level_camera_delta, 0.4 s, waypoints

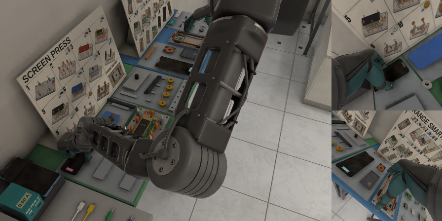R 159 710 1111, 0 100 0, -98 0 21, 96, tips 15 -12 123, 21 106 124, 4 106 125, -13 107 122. L -260 787 532, 0 100 0, 92 0 -39, 34, tips 15 -13 124, 14 -80 125, 7 -43 67, -10 -41 59. Base. Camera 801, 1 73 68, 100 -2 0

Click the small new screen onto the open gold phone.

R501500500t500500500i500500500r500500500 L523452509499500499485t501481497i502519497m500499496r500499497 B500500500
